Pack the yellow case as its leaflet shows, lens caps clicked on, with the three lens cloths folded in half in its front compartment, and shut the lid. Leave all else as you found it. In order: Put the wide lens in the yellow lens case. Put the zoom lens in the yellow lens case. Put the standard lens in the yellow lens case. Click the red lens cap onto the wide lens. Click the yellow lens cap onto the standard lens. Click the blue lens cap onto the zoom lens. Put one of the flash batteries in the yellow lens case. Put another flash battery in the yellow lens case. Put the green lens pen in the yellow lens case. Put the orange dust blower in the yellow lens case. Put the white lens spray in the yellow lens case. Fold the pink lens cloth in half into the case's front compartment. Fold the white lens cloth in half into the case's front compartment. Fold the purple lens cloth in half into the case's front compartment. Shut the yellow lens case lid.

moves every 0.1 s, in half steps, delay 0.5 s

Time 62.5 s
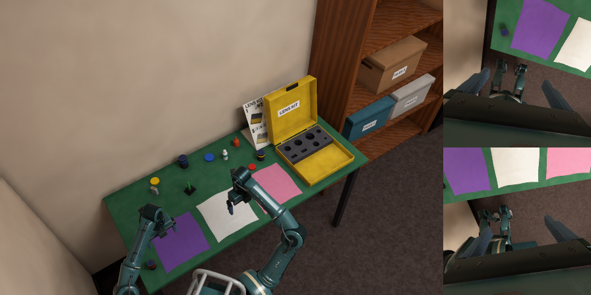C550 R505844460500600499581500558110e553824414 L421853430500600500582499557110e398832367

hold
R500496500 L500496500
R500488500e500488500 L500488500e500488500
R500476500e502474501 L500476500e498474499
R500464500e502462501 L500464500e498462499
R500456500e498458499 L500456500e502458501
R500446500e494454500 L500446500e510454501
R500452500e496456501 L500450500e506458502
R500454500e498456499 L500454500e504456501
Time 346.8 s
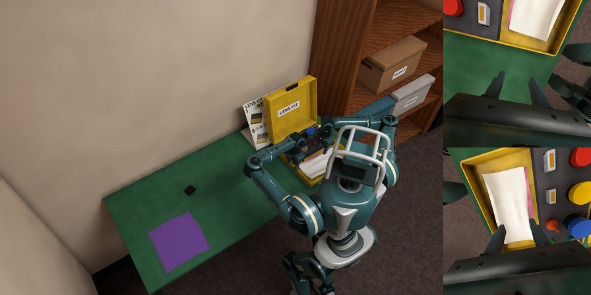C550 R616906582500600500448500585050e692851576 L574906556500600499552499414050e519839509

B500537500
L500500500 B500537499
B500538499
B501539499
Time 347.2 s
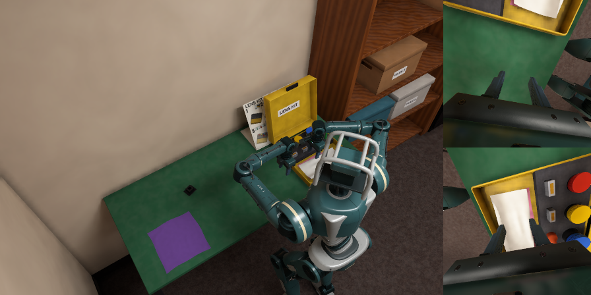C550 R604907575500600500448500585050e680851569 L562906550500600499552499414050e507839502

B501540500
B500540500
B500540500
B500540499
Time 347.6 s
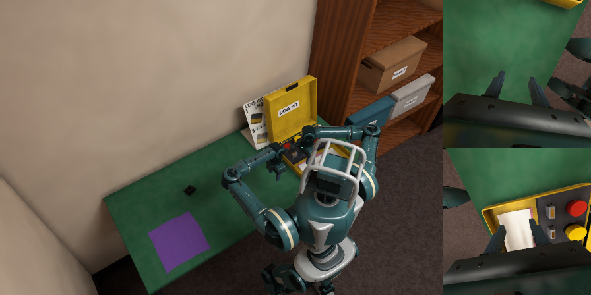C550 R590906566500600500448500585050e666851560 L548906541500600499551499414050e493839494

B501541499
B501541499
B500541500
B500540500
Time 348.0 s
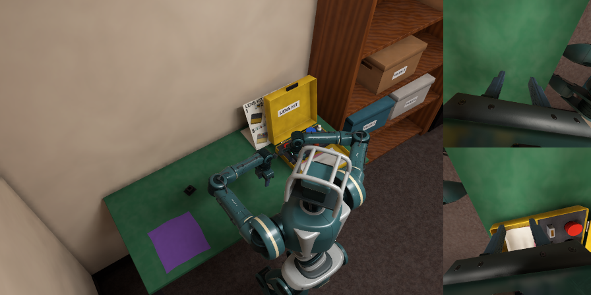C550 R575906558500600500448500585050e652851552 L533906533500600499551499414050e478839485

B500540499
B501540499
B501540499
B500539500
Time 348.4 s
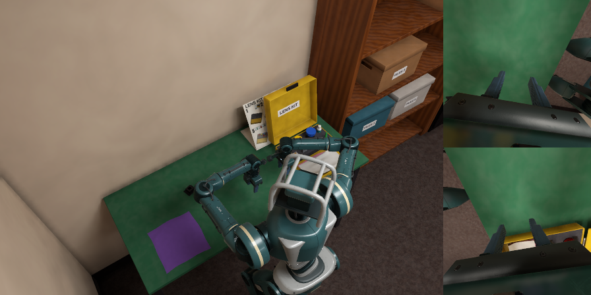C550 R560906549500600500448500585050e636851543 L518906524500600499551499414050e463839477

B500538500
B500538500
B500538499
B500536499
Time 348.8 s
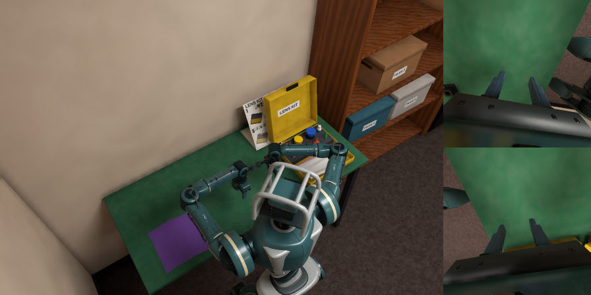C550 R545906540500600500448500586050e621851534 L503906515500600499551499414050e448839468

B501535499
B501534500
B500534500
B500532500
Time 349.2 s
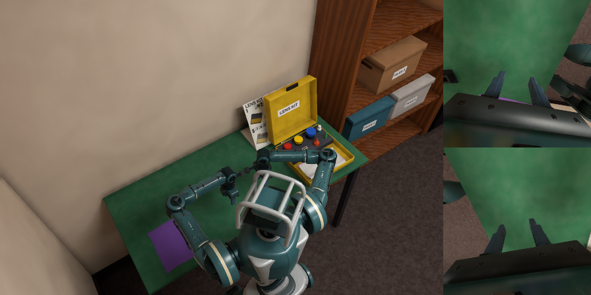C550 R532906533500600500448500586050e607851525 L490906508500600499551499414050e433839460

B500531499
B500529499
B500528500
B501527500
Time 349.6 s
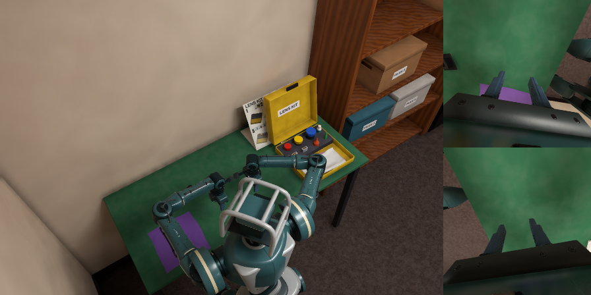C550 R517906524500600500448500586050e593851517 L475906499500600499551499414050e420839452

B501525500
B500523499
B500522499
B500521500
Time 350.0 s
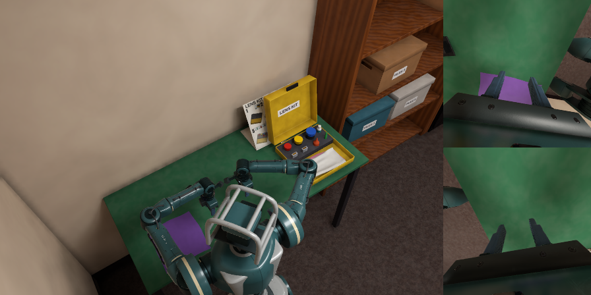C550 R506906518500600500449500586050e582851510 L464906493500600499551499414050e408839445

B500518500
B500516500
B500515500
B500513500
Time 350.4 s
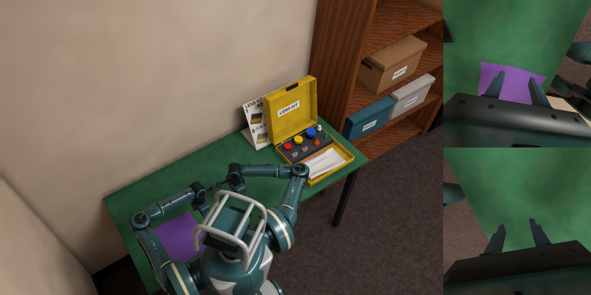C550 R497906512500600500449500586050e572851505 L455906487500600499550499414050e398839440

B500511500
B500509500
B500508500
B500506500
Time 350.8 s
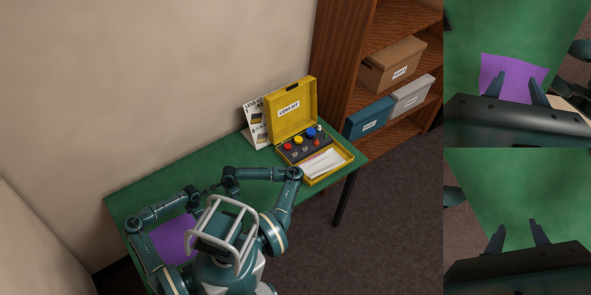C550 R490906508500600500449500586050e565851501 L448906484500600499550499414050e391839436

hold
hold
B500501500
hold
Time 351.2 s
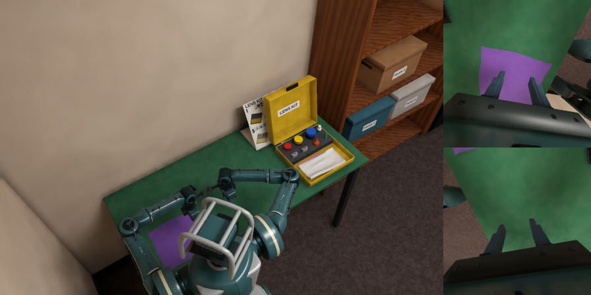C550 R486906506500600500449500586050e561851498 L444906481500600499550499414050e387839434

B500502500
B500503500
B500505499
B501505499
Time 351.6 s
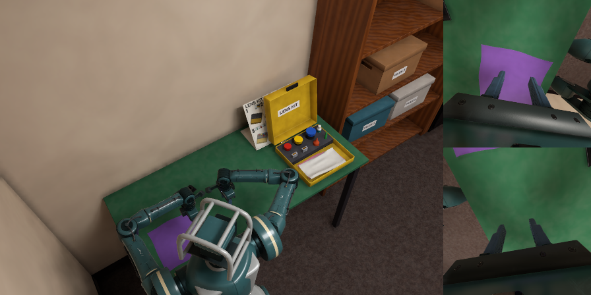C550 R485906506500600500449500586050e559851498 L443906481500600499550499414050e386839433

B501506500
B500506500
B500507500
B500508500
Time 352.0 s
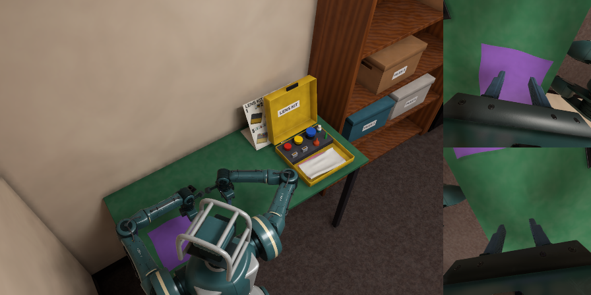C550 R484906505500600500449500586050e559851497 L442906480500600499550499414050e385839432

B500509500
B500509500
B500509500
B500510500
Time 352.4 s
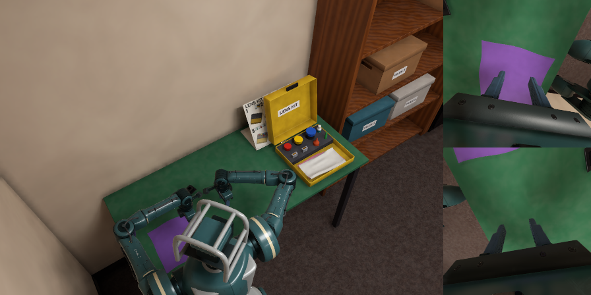C550 R482906504500600500449500586050e557851496 L440906479500600499550499414050e383839432

B500510500
B500511500
B500511500
B500511500
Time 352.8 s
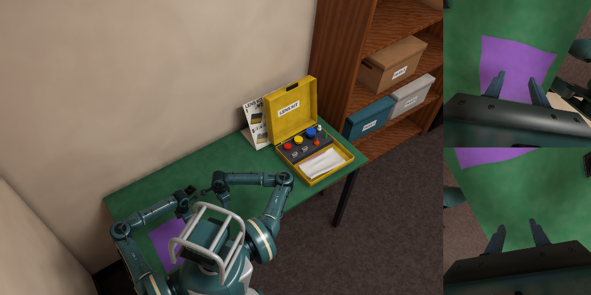C550 R478906502500600500449500586050e553851494 L436906477500600499550499414050e379839430

B500511500
B500510500
B500510499
B500510499
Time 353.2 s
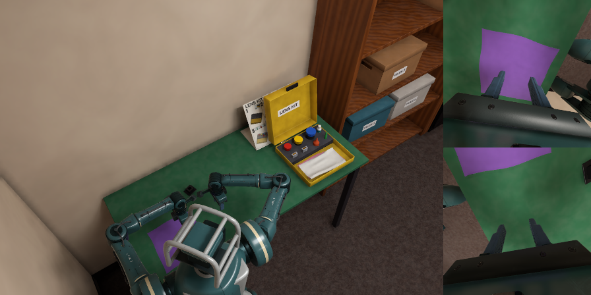C550 R475906500500600500449500586050e549851492 L433906475500600499550499414050e376839427

B500510500
B500510500
B500509500
B500508500
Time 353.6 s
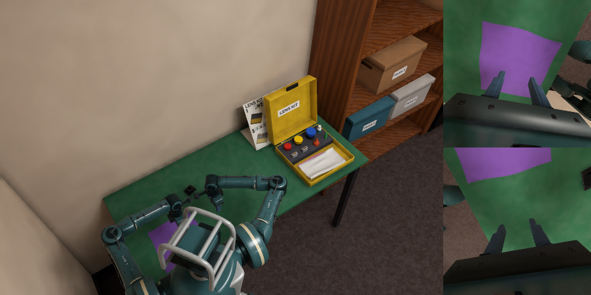C550 R471906498500600500449500586050e545851489 L429906473500600499550499414050e372839425

B500508500
B500507500
B500506500
B500506500
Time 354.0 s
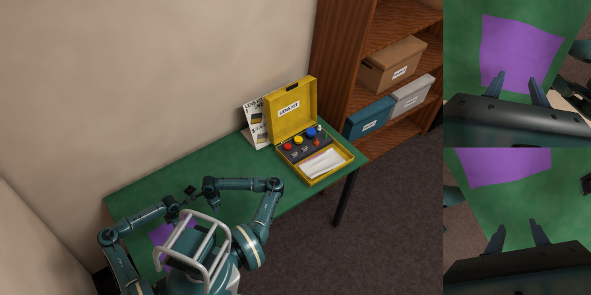C550 R467906495500600500449500586050e542851487 L425906470500600499550499414050e368839423

B500505500
B500504500
B500503500
B500502500
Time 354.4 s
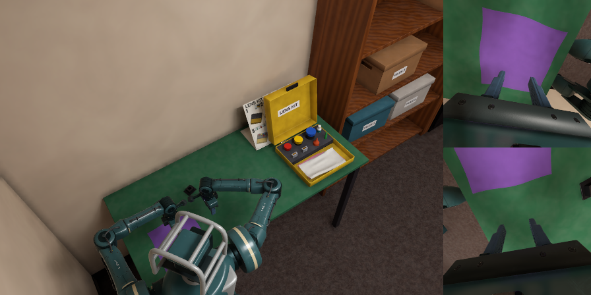C550 R464906494500600500449500586050e539851485 L422906469500600499550499414050e365839421

hold
hold
hold
hold
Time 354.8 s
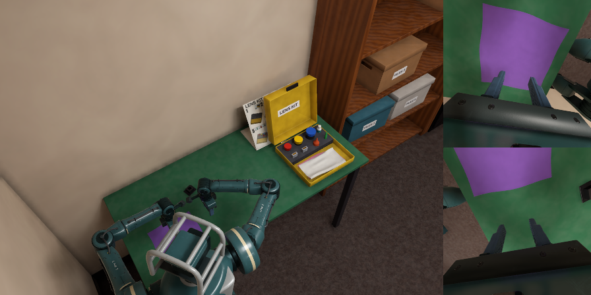C550 R462906493500600500449500586050e537851484 L420906468500600499550499414050e363839420

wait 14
R497504497 L497504497
R490510492 L490510492
R478522484 L477522486
R467532479500502500500 L467532479
R461540472 L461540470500502500500
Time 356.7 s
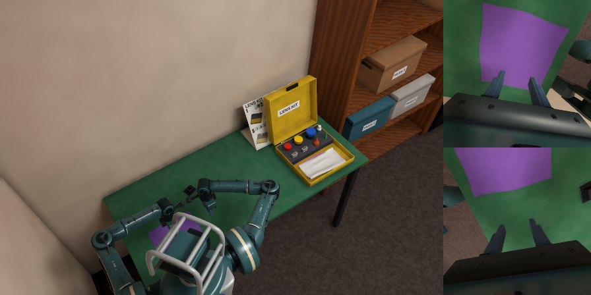C550 R462906492500600500449500586050e536851484 L420906468500600499550499414050e363839420

R458544469500502500500 L458544469
R456546468 L456544468
R457546471 L456546468
R466544476500502500500 L464544475500502500500
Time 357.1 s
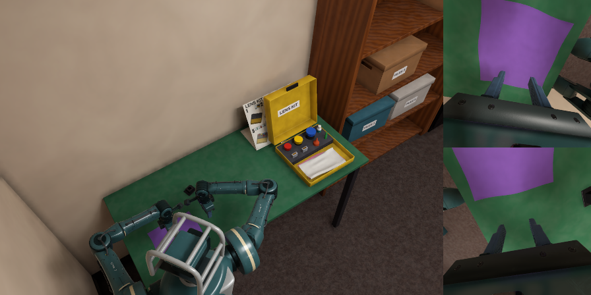C550 R459910490500600500449500586050e534852485 L417909466500600500550500414050e360840419

R477544482 L475544481e483512482
R487544489e485518499 L483542488
R491542495e490512499 L489540494
R494538498 L495538496
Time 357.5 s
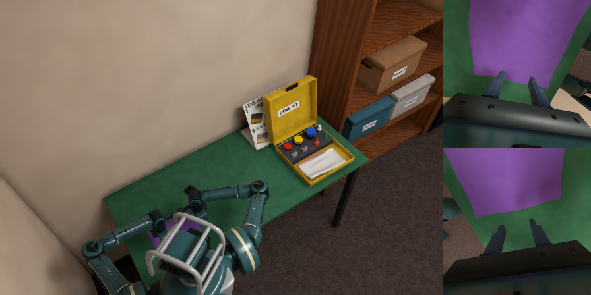C550 R449919483501600500450501587050e525857487 L407919459500600500550500413050e352845412

R497534497 L497536497
R498526499 L498528499
R500518500 L500520500
R500512500 L500514500
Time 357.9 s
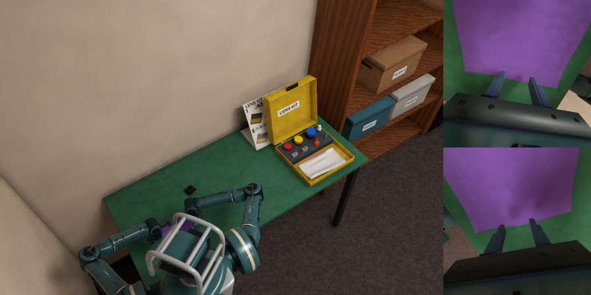C550 R445929480501600500451501587050e518863488 L402928455500600500549500413050e348848408

R500510500 L500510500
R500508500 L500508500
hold
hold
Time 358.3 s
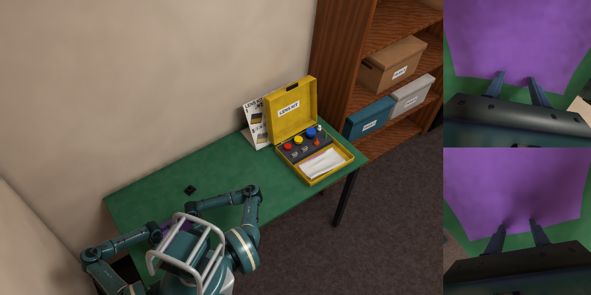C550 R444935480501600500451501587050e517866487 L401935455500600500549500413050e349852408

R500506500500500500494 L500506500498500499494
hold
hold
hold
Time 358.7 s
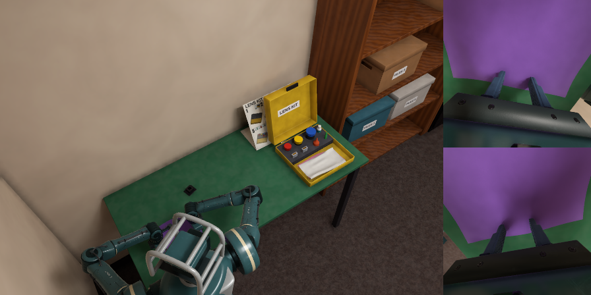C550 R444937480501600500451500587050e517866487 L401937455500600500549500413050e349854408

R499506502499500502494 L501506498500500500494
hold
hold
L498506499498500499500
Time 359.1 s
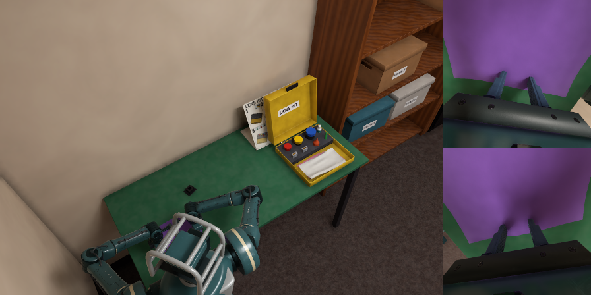C550 R444937480501600500451500587045e517867487 L401937455500600500549500413045e349854408

R502506501500500500494 L498506499498500499495
hold
hold
hold
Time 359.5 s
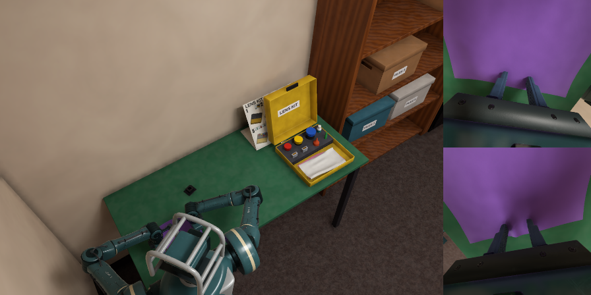C550 R444937480500600500451500587040e517867487 L401937455500600500549500413039e349854408

R501506503500500500494 L501506498498500499494
hold
hold
hold
R499506502500500500494 L501506496500500500494
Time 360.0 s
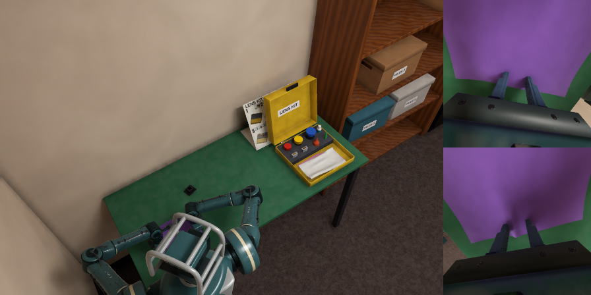C550 R444937479500600500451500587035e517867487 L401937455500600500549500413035e349854408

hold
hold
hold
R502506501500500500494 L499506497498500499495
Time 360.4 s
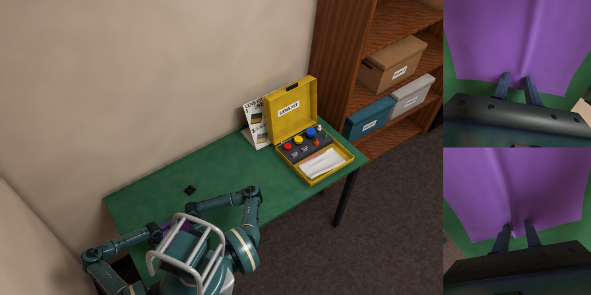C550 R444937479500600499451501587030e517867487 L401937455500600500549500413030e349854408

hold
L498506499
hold
R502506501500500500494 L498506499498498499494
hold
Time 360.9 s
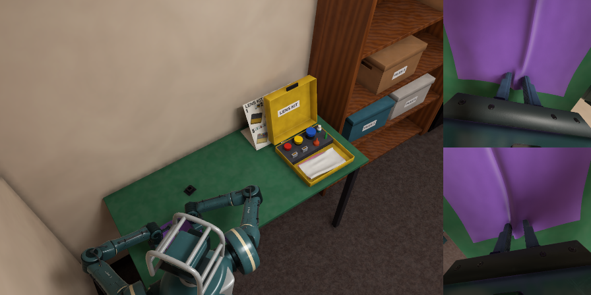C550 R444937480500600499451501587025e517867487 L401937455500600500549500413025e349854408

hold
hold
R499506502500500500495 L501506498500500500495
hold
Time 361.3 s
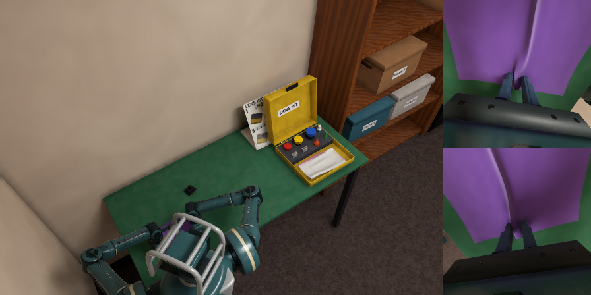C550 R444937480500600499451501587020e517867487 L401937455500600500548500413020e349854408

hold
hold
R501506503500500500496 L501506498498500499496
hold
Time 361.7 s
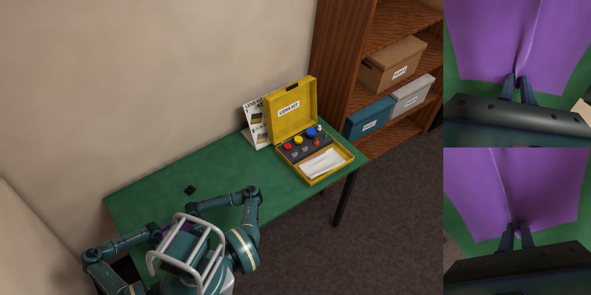C550 R444937479500600499451501587011e517867487 L401937455501600500549500413012e349854408

hold
hold
R502506501500502500495
R502506501500502500495
hold
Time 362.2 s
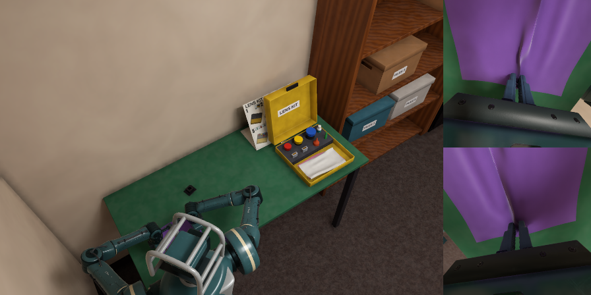C550 R444937480500600500451501587009e517867487 L401937455500600500549500413006e349854408

hold
hold
hold
hold
